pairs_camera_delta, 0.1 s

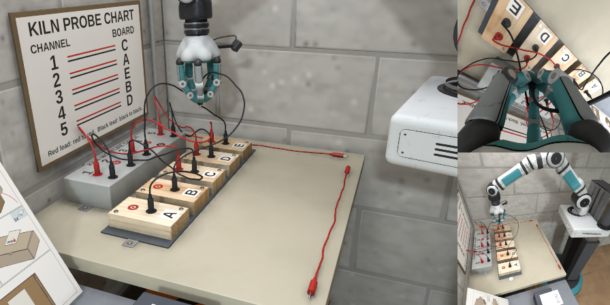R -68 -135 1076, 4 94 33, -57 30 -76, 5, tips 0 -12 145, 9 -3 144, 6 7 144, -6 9 145, -14 -4 143. Base. Camera 468, 0 -93 -38

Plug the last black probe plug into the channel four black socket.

position x=-48 y=-2 z=+6 rotation rx=-1.4 ry=+16.4 rz=+6.1 grip=-5 thumb thumb_x=+0 thumb_y=+14 thumb_z=-8 index index_x=-16 index_y=+5 index_z=-11 middle middle_x=-10 middle_y=-13 middle_z=-11 ring ring_x=+12 ring_y=-16 ring_z=-13 little little_x=+14 little_y=+4 little_z=-8 | base forward=+0 left=+0 turn_left=+0.0
